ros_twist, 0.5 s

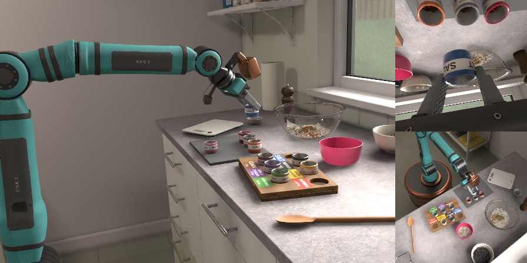R 767 -187 159, 69 -12 -71, 16 99 0, 44. Camera -75 -1156 410, 52 81 -25, 83 -56 -7

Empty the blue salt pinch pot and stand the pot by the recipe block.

twist: {linear: {x: 0.218, y: 0.016, z: 0.033}, angular: {x: -0.01, y: 0.00, z: 0.26}}
gripper: {position: 0.036}
